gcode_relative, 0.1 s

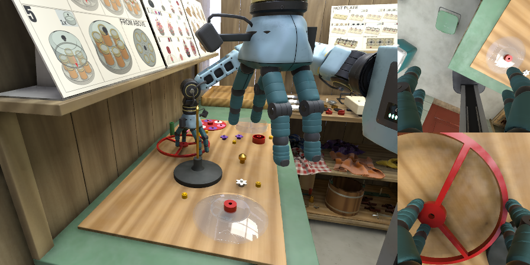R 494 -497 40, 1 1 -100, -55 84 0, 108, tips 20 -61 131, 19 63 131, -19 62 131, -19 -58 131. L 516 77 316, 0 0 -100, 0 -100 0, 112, tips 19 66 131, 19 -66 131, -19 -66 131, -19 66 131. Base. Camera 672 341 427, -23 -90 -36, -97 25 -1

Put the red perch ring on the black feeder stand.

T1 G91 G1 X0.0 Y0.0 Z0.0 A0.0 B0.0 C0.0 S93.6
